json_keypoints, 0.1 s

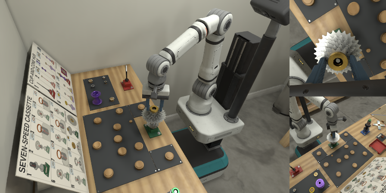R 449 143 156, 0 0 -100, 91 -41 0, 48. Camera 721 701 762, -28 -70 -66, -94 35 3
{"arm": {"points": [448.4, 143.3, 275.8, 417.6, 157.3, 155.8, 479.4, 129.6, 155.8]}}

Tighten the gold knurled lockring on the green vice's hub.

{"arm": {"points": [448.5, 143.3, 274.6, 414.8, 141.2, 154.6, 482.4, 145.8, 154.7]}}
